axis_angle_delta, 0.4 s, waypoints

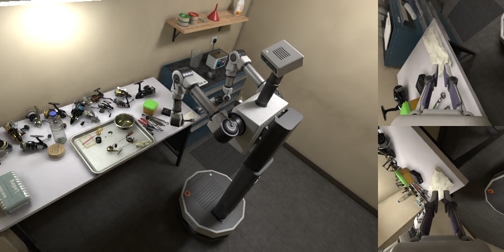R 483 -145 820, 39 63 -66, -63 -33 -70, 12. L 474 77 819, 30 -70 -65, -62 38 -69, 12. Camera -225 1028 1940, 40 -60 -70, -69 -70 21

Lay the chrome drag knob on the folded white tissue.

right position: -0.2 -0.3 0.9; rotation: 0.11 0.67 0.73 0.2; gripper: 1.3
left position: -0.1 0.4 0.9; rotation: -0.19 0.45 -0.87 0.1
